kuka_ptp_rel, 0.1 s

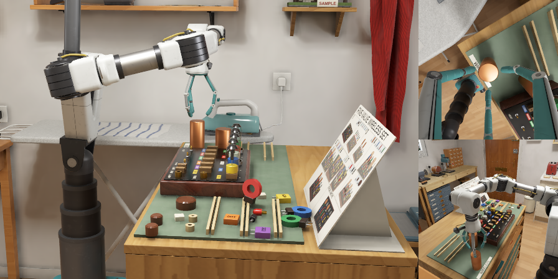R joints 107 -8 -87 79 -78 94 -34, 391 239 147, 0 0 -100, 53 -85 0, 67, tips 0 -40 200, 34 20 199, -34 20 200. Torso joints 313. Base. Camera 619 -1799 527, -9 97 -23, 100 9 1

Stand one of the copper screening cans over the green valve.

PTP_REL {A1 -0.31, A2 -0.07, A3 -0.28, A4 -0.05, A5 -0.26, A6 -0.28, A7 -0.06}
